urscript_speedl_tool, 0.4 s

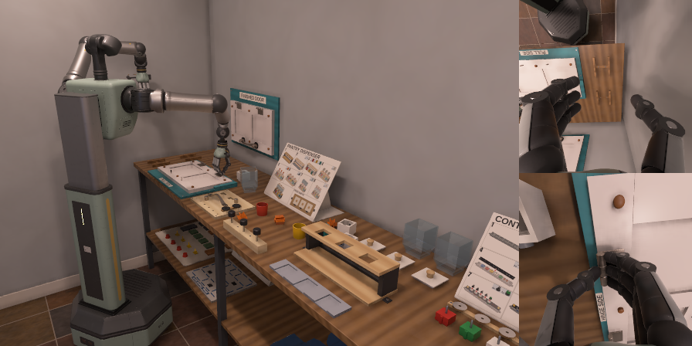R -226 740 2223, -7 100 -4, -84 -8 -54, 5, tips 0 -16 144, 23 7 146, 0 7 146, -23 8 146. L -732 347 2546, 0 100 -1, -45 1 90, 76, tips 0 48 145, 23 -46 147, 0 -46 146, -23 -46 147. Base. Camera 1619, 0 32 95, 100 0 0

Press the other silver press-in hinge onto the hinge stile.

speedl(in_tool([0.000, -0.002, 0.016, 0.00, 0.00, 0.00]), a=5) # right
rq_move(255) # right
set_thumb([0.000, 0.000, 0.000]) # right
set_index([0.000, 0.000, 0.000]) # right
set_middle([0.000, 0.000, 0.000]) # right
set_ring([0.000, 0.000, 0.000]) # right
speedl(in_tool([0.000, 0.000, 0.000, 0.00, 0.00, 0.00]), a=5) # left
rq_move(100) # left
set_thumb([0.000, 0.000, 0.000]) # left
set_index([0.000, 0.000, 0.000]) # left
set_middle([0.000, 0.000, 0.000]) # left
set_ring([0.000, 0.000, 0.000]) # left
set_base([0.000, 0.000, 0.000])
